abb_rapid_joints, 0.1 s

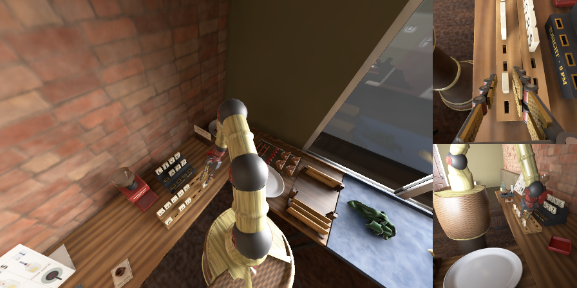R joints 28 37 30 95 37 50 17, 466 -81 107, -12 59 -80, 98 21 0, 29. Torso joints 415. Base. Camera 41 141 1044, 52 -39 -76, -60 -80 0
MoveAbsJ [27.5,37.3,30.2,94.6,37.5,49.9,17.3], vmax, fine, tool0;
g_MoveTo 29.1;
Set_torso [414.9];
Set_base [0.0,0.0,0.0];

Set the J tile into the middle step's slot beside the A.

MoveAbsJ [26.9,39.3,31.4,93.6,39.3,48.0,15.8], vmax, fine, tool0;
Set_base [0.2,-0.1,0.0];
